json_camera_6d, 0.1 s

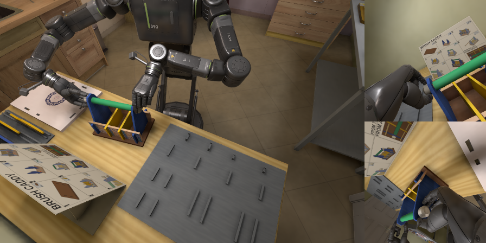R -407 -94 733, 96 20 -18, 3 58 81, 38, tips 14 19 125, 20 72 126, 3 73 125, -12 69 122, -27 70 109. L -175 -53 690, -23 81 53, 24 -48 84, 14, tips 15 -25 124, 15 -64 125, 7 -45 63, -10 -43 56, -22 -42 51. Base. Camera 720, -1 -57 -82
{"right": {"position": [-0.407, -0.094, 0.733], "rotation": [-0.270, 0.788, -0.554, 0.026, 0.581, 0.814], "gripper": 0.038, "thumb": [0.014, 0.019, 0.125], "index": [0.020, 0.072, 0.126], "middle": [0.003, 0.073, 0.125], "ring": [-0.012, 0.069, 0.122], "little": [-0.027, 0.070, 0.109]}, "left": {"position": [-0.175, -0.053, 0.690], "rotation": [-0.941, -0.327, 0.084, 0.243, -0.482, 0.842], "gripper": 0.014, "thumb": [0.015, -0.025, 0.124], "index": [0.015, -0.064, 0.125], "middle": [0.007, -0.045, 0.063], "ring": [-0.010, -0.043, 0.056], "little": [-0.022, -0.042, 0.051]}, "base": [0.000, 0.000, 0.000]}

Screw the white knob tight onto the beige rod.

{"right": {"position": [-0.407, -0.094, 0.732], "rotation": [-0.265, 0.451, -0.853, -0.099, 0.867, 0.489], "gripper": 0.039, "thumb": [0.015, 0.019, 0.125], "index": [0.021, 0.073, 0.126], "middle": [0.003, 0.073, 0.125], "ring": [-0.012, 0.073, 0.122], "little": [-0.027, 0.076, 0.109]}, "left": {"position": [-0.175, -0.052, 0.690], "rotation": [-0.941, -0.327, 0.084, 0.243, -0.482, 0.842], "gripper": 0.000, "thumb": [0.016, -0.045, 0.119], "index": [0.018, -0.043, 0.118], "middle": [0.007, -0.045, 0.063], "ring": [-0.010, -0.043, 0.056], "little": [-0.022, -0.042, 0.051]}, "base": [0.000, 0.000, 0.000]}
